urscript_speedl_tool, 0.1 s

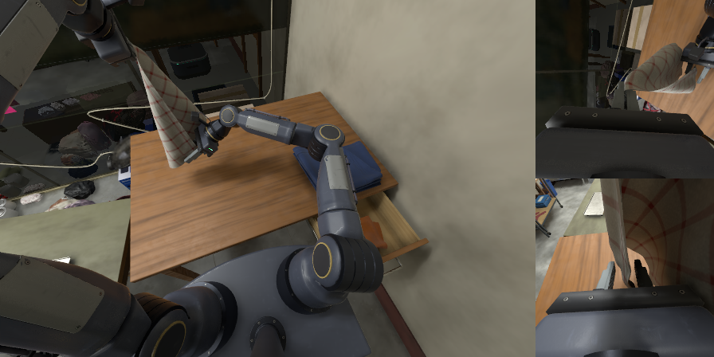R -291 560 457, -79 55 -28, -34 0 94, 34. L -323 229 505, -16 70 70, 34 70 -63, 2. Base. Head -17 57. Camera 1502, 0 84 54, 100 0 0

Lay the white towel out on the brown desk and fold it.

speedl(in_tool([0.003, 0.013, 0.005, 0.00, 0.00, 0.00]), a=5) # right
rq_move(208) # right
speedl(in_tool([0.000, 0.000, 0.000, 0.00, 0.00, 0.00]), a=5) # left
rq_move(255) # left
set_base([0.000, 0.000, 0.00])
set_head([0.00, 0.00])
